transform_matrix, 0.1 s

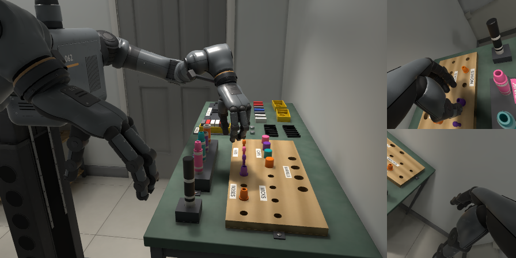R 407 -450 213, 0 0 -100, 100 0 0, 96, tips 17 -13 122, 29 106 123, 6 107 125, -18 107 121. L 556 -27 120, -1 -1 -100, -57 82 0, 33, tips 17 -22 123, 26 -72 125, 6 -71 124, -13 -40 65. Base. Camera 590 -787 412, -17 92 -34, 99 17 -3
right matrix: 0.000 1.000 0.000 0.407 1.000 0.000 0.000 -0.450 0.000 0.000 -1.000 0.213; gripper: 0.096; thumb: 0.017 -0.013 0.122; index: 0.029 0.106 0.123; middle: 0.006 0.107 0.125; ring: -0.018 0.107 0.121
left matrix: -0.823 -0.568 -0.010 0.556 -0.568 0.823 -0.013 -0.027 0.016 -0.005 -1.000 0.120; gripper: 0.033; thumb: 0.017 -0.022 0.123; index: 0.026 -0.072 0.125; middle: 0.006 -0.071 0.124; ring: -0.013 -0.040 0.065
base: 0.000 0.000 0.000

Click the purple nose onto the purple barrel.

left matrix: -0.803 -0.596 -0.004 0.584 -0.596 0.803 -0.009 -0.034 0.009 -0.005 -1.000 0.079; thumb: 0.016 -0.021 0.123; index: 0.026 -0.072 0.124; middle: 0.006 -0.072 0.124; ring: -0.013 -0.040 0.067
